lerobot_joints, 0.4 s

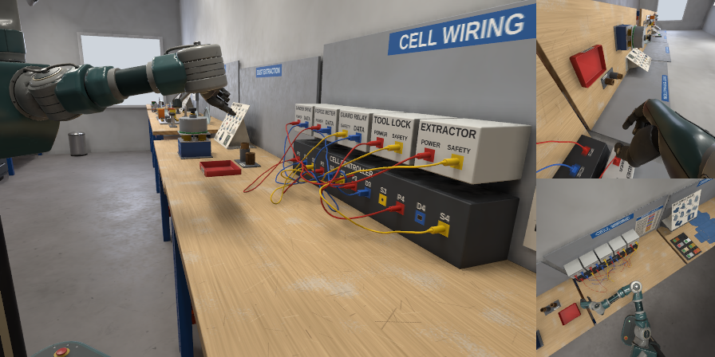R joints 118 69 -111 118 47 -57 2, 595 -289 248, 55 -58 -60, 72 69 -1, 15, tips 15 26 124, 15 68 126, 6 44 74, -10 40 66, -22 39 60. Torso joints 615. Base. Camera -464 -967 339, 87 43 -25, 45 -89 1
{"j1.pos": 118.4, "j2.pos": 68.8, "j3.pos": -111.2, "j4.pos": 118.4, "j5.pos": 47.0, "j6.pos": -56.8, "j7.pos": 2.0, "grip.pos": 16, "thumb_x.pos": 15.4, "thumb_y.pos": 25.5, "thumb_z.pos": 124.1, "index_x.pos": 15.0, "index_y.pos": 68.3, "index_z.pos": 125.5, "middle_x.pos": 6.4, "middle_y.pos": 43.7, "middle_z.pos": 74.2, "ring_x.pos": -10.2, "ring_y.pos": 40.0, "ring_z.pos": 66.1, "little_x.pos": -21.6, "little_y.pos": 38.7, "little_z.pos": 59.6, "t1.pos": 614.6, "forward.pos": 0.0, "left.pos": 0.0, "turn_left.pos": 0.0}

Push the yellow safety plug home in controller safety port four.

{"j1.pos": 118.5, "j2.pos": 69.2, "j3.pos": -111.2, "j4.pos": 118.4, "j5.pos": 47.1, "j6.pos": -56.6, "j7.pos": 1.8, "grip.pos": 16, "thumb_x.pos": 15.9, "thumb_y.pos": 25.5, "thumb_z.pos": 124.0, "index_x.pos": 14.8, "index_y.pos": 67.9, "index_z.pos": 125.5, "middle_x.pos": 6.3, "middle_y.pos": 43.9, "middle_z.pos": 74.4, "ring_x.pos": -10.3, "ring_y.pos": 40.0, "ring_z.pos": 65.8, "little_x.pos": -21.4, "little_y.pos": 38.6, "little_z.pos": 59.6, "t1.pos": 614.6, "forward.pos": -9.8, "left.pos": -38.4, "turn_left.pos": -2.8}
